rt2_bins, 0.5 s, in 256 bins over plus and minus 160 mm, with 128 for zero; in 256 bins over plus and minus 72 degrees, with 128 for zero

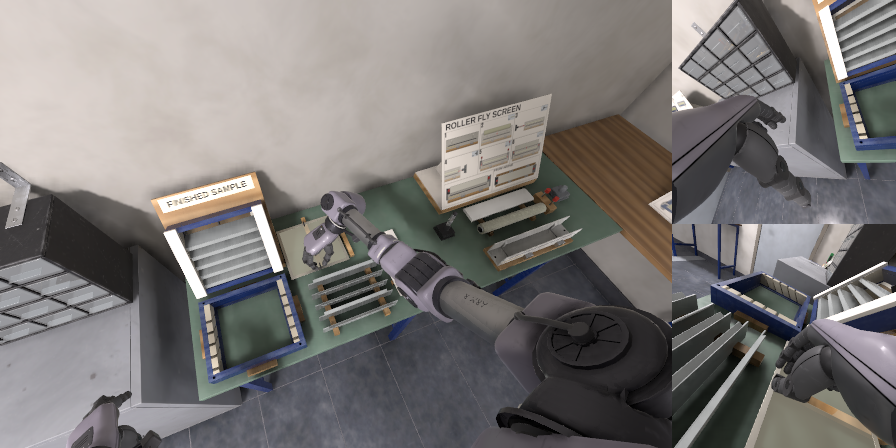R 499 -301 39, -17 16 -97, 45 89 7, 14, tips 15 32 124, 22 61 125, 5 61 125, -11 40 66, -27 38 60. L 469 222 217, 0 0 -100, -100 0 0, 96, tips 15 12 123, 26 -105 124, 5 -106 125, -16 -106 122, -40 -102 103. Base. Head -48 58. Camera 206 -51 887, 35 -39 -85, -74 -67 0

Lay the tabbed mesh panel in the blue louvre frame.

0 129 128 124 128 128 128 218 128 128 128 128 128 128 128 128 128 128 128 128 128 128 128 128 128 128 128 128 128 0 128 128 128 128 128 128 128 128 128 128 128 128 128 128 128 128 128 128 128 128
